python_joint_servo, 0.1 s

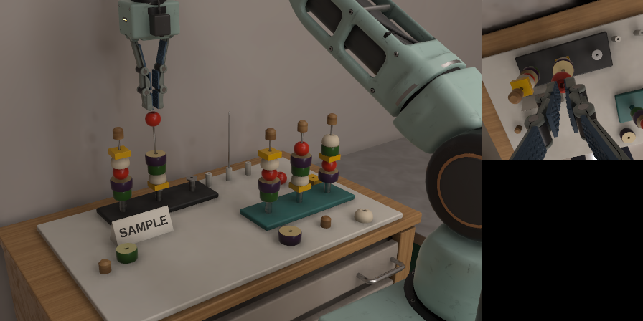R joints -7 52 0 40 0 86 4, 694 81 241, 4 0 -100, 6 -100 0, 9. Torso joints 435. Base. Camera -242 476 517, 78 -50 -37, -54 -84 0
arm.servo_j([-0.123, 0.911, -0.003, 0.693, 0.001, 1.493, 0.062])
arm.gripper.move(0.009)
torso.move(0.435)
base.move(0.000, 0.000, 0.000)

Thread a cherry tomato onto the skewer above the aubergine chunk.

arm.servo_j([-0.125, 0.910, -0.003, 0.711, 0.001, 1.475, 0.063])
arm.gripper.move(0.010)
